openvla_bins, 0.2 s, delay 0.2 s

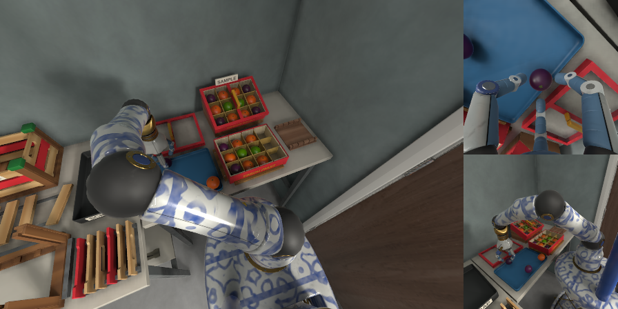R -274 18 725, 0 56 83, -44 -74 50, 53, tips 0 -34 147, 30 17 147, -30 17 147. Base. Head -16 56. Camera 672, 0 -56 -83

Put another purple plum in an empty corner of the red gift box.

128 130 131 128 128 128 95 128 128 128 128 128 128 128 128 128 128 128 128 128 128
